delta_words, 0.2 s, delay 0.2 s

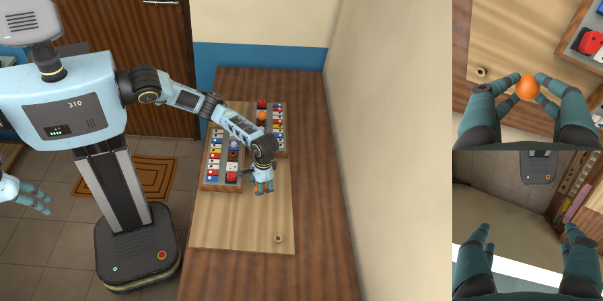R -505 705 411, 0 100 0, 95 0 30, 112, tips 19 -66 131, 19 66 131, -19 66 131, -19 -66 131. L 122 988 674, 1 100 -2, -30 2 95, 20, tips 19 18 130, 19 -18 130, -19 -18 130, -19 19 131. Base. Camera 1132, 0 76 65, 100 0 0

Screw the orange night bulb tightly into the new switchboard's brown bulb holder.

R right 0 tipaway 0t500500500i500500500r500500500 L left 47 up 1 away 138 tipaway 1 ccw 7 close 15t500494498i500510496m500510497r500489496 B500500500
